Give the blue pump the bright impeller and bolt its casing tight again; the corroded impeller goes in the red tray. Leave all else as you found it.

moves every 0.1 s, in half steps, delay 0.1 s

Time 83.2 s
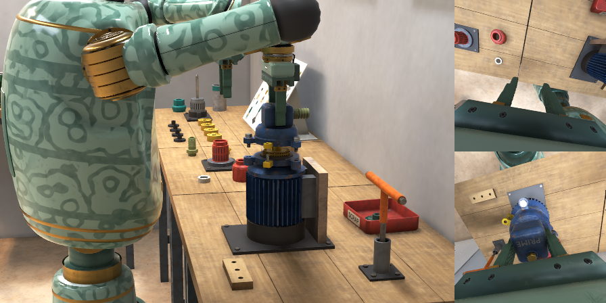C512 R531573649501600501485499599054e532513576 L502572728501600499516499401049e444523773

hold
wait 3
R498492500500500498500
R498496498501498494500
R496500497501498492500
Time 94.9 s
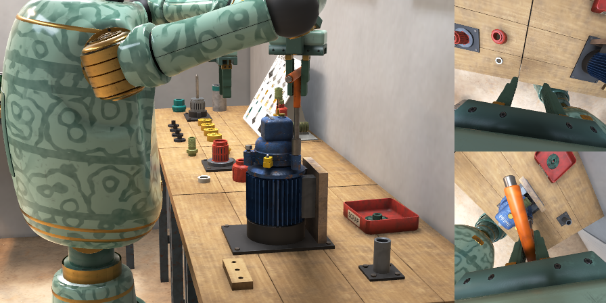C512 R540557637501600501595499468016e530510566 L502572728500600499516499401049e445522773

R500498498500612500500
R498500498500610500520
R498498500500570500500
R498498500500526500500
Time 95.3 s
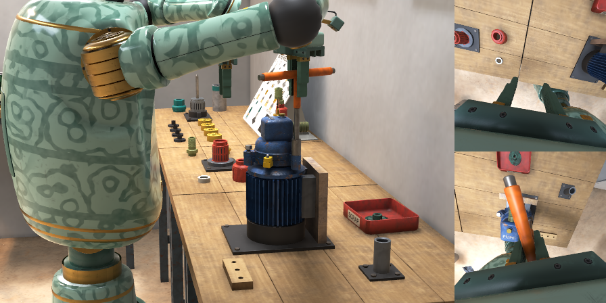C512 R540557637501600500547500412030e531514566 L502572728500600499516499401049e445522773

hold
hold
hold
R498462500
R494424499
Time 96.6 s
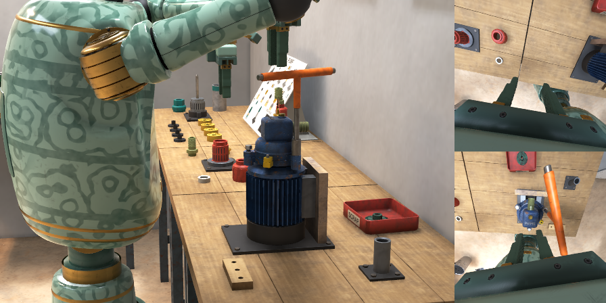C512 R532544651501600500543500410010e529504578 L501572728500600499516499401049e445522773

R614524472500496500500
R603508426500490498500
R563500389502488498500
R511498370502488498500
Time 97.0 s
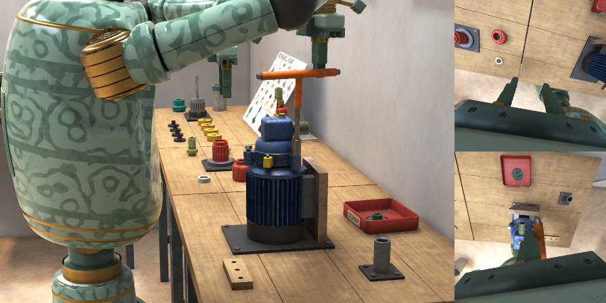C512 R554548640501600500548500412000e530508572 L502573728500600499516499401049e445522773

R452500383500488500500
R407498414498486500500
R380500468498486500500
R373500520498488500500
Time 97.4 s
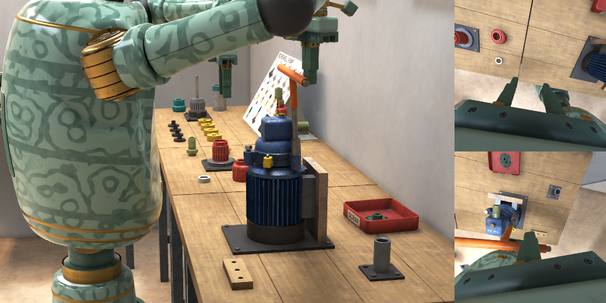C512 R538549622502600501556500417000e526509552 L502572728500600499516499401049e445522773

R399500575498488502500
R441500612500488502500
R498500625500488502500
R550500616500488502500
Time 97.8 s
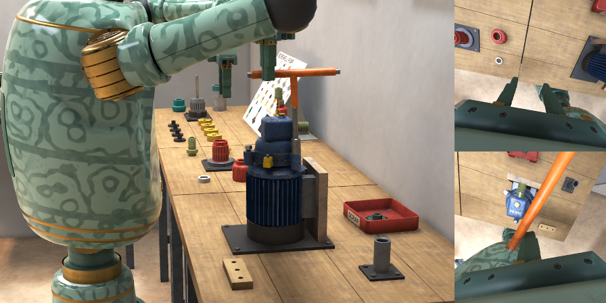C512 R525549639502600500563499422000e529508565 L502572728500600499516499401049e445522773

R595498574502488500500
R623498528502486498500
R621498467502486498500e502506486
R600498419502488498500e503504444
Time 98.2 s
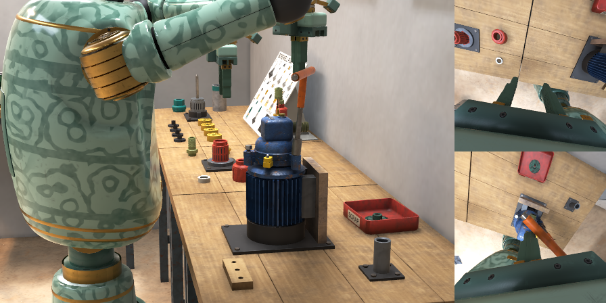C512 R548548649501600500571499429000e529506580 L502573729500600499516499401049e445523773

R549500384502488498500e498502400
R496498374500488498500e487502378
R437500390500488500500
R396500426500488502500
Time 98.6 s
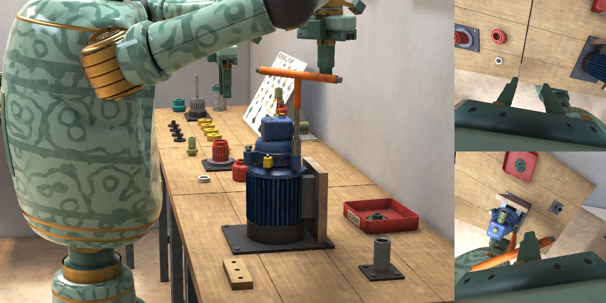C512 R549549625501600501577500436000e527507557 L502572728500600499516499401049e445522773

R375500484498488502500
R376498537498488500500
R409498586498488500500
R452500618498488502500
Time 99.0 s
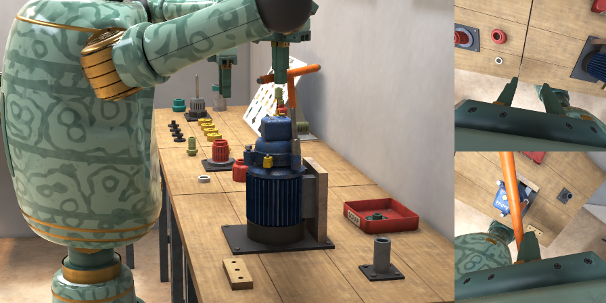C512 R528549627502600501581499442000e526507554 L502572728500600499516499401049e445522773

R510500623500488502500
R562500607502488502500 L500500500
R603498565502488500500
R625498516502488500500
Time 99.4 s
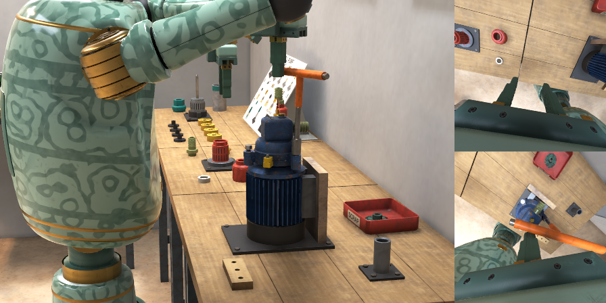C512 R534549651500600500586499450000e529504577 L502572728500600499516499401049e445522773

R617498454502488498500
R590498407500486498500
R538498379500488498500
R482500375500488498500
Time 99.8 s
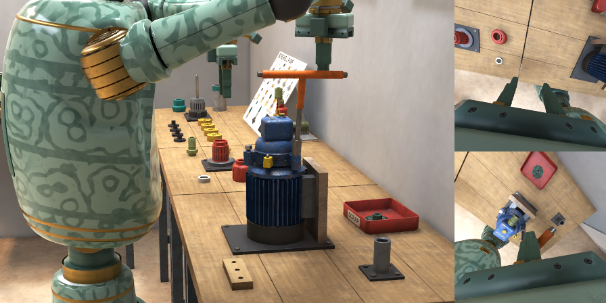C512 R555548639500600500591500458000e529504575 L502573728500600499516499401049e445522773

R425500401500488498500e480512385
R386498439500488500500e479510416
R375498498498488502500e494502477
R382498550498488502500
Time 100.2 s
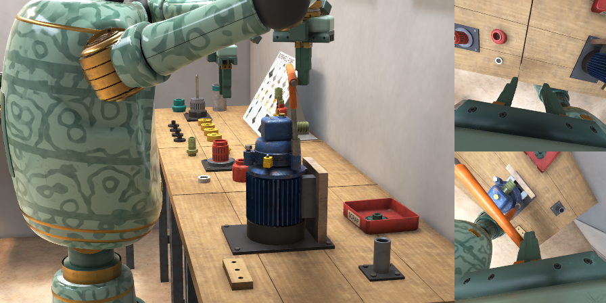C512 R538549622502600501594499466000e525505552 L502572728500600499516499401049e445523773

R419500596498488502500
R466500622500488502500
R524500624500488502500
R575500601500488500500
